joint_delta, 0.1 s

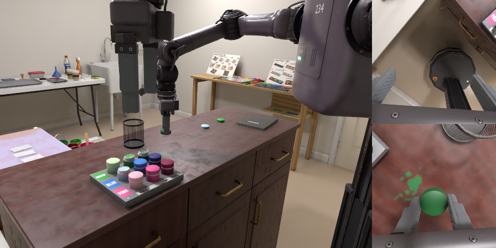R joints 92 53 -111 91 -71 1 113, 498 -309 85, 0 0 -100, 25 -97 0, 39. L joints -31 139 44 110 -75 38 146, 450 244 342, 0 0 -100, 0 -100 0, 110. Torso joints 845. Base. Camera 355 632 429, 7 -95 -32, -100 -8 3

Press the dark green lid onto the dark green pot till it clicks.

R496430518484487505554490 L501500500500499501499500 B500500500
